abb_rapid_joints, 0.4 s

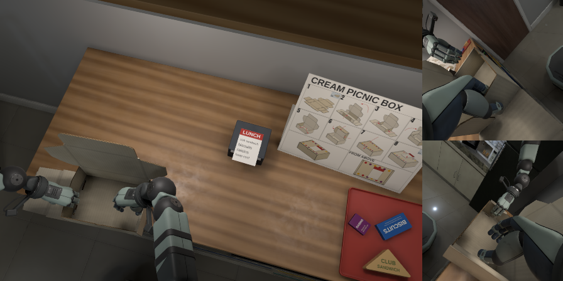R joints 120 17 35 82 -4 -52 -77, 500 -43 979, -21 4 -98, -2 100 4, 34, tips 13 16 104, 17 62 105, 4 62 105, -10 63 102. L joints 128 18 0 102 -28 -27 -85, 470 164 902, 0 0 -100, -11 99 0, 1, tips 12 -30 104, 16 -44 106, 3 -43 105, -11 -42 103. Torso joints 734. Base. Camera 406 -318 1952, 35 11 -93, 30 -95 0
T_ROB_R: MoveAbsJ [120.0,17.5,34.8,82.1,-3.8,-52.0,-77.2], vmax, fine, tool0;
T_ROB_R: g_MoveTo 33.8;
T_ROB_R: Set_thumb [12.8,16.0,104.1];
T_ROB_R: Set_index [17.3,62.3,105.2];
T_ROB_R: Set_middle [3.8,62.5,104.9];
T_ROB_R: Set_ring [-10.2,63.2,102.3];
T_ROB_L: MoveAbsJ [127.9,18.2,0.3,102.0,-28.4,-26.9,-85.2], vmax, fine, tool0;
T_ROB_L: g_MoveTo 1.1;
T_ROB_L: Set_thumb [12.3,-30.2,104.0];
T_ROB_L: Set_index [16.5,-44.3,105.8];
T_ROB_L: Set_middle [3.4,-43.3,105.2];
T_ROB_L: Set_ring [-11.0,-41.6,102.5];
Set_torso [734.4];
Set_base [0.0,0.0,0.0];

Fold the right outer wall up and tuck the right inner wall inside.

T_ROB_R: MoveAbsJ [121.7,13.0,38.5,90.1,3.0,-28.1,-70.0], vmax, fine, tool0;
T_ROB_R: g_MoveTo 34.7;
T_ROB_R: Set_thumb [12.8,16.0,105.1];
T_ROB_R: Set_index [17.3,63.0,105.2];
T_ROB_R: Set_middle [3.8,63.1,104.9];
T_ROB_R: Set_ring [-10.2,62.2,102.3];
T_ROB_L: MoveAbsJ [138.4,24.2,-1.6,106.9,-29.5,-29.1,-80.1], vmax, fine, tool0;
T_ROB_L: g_MoveTo 7.6;
T_ROB_L: Set_thumb [12.3,-28.8,103.7];
T_ROB_L: Set_index [16.4,-49.4,104.3];
T_ROB_L: Set_middle [3.3,-48.0,105.3];
T_ROB_L: Set_ring [-11.1,-46.7,102.5];
Set_base [0.1,0.0,0.0];
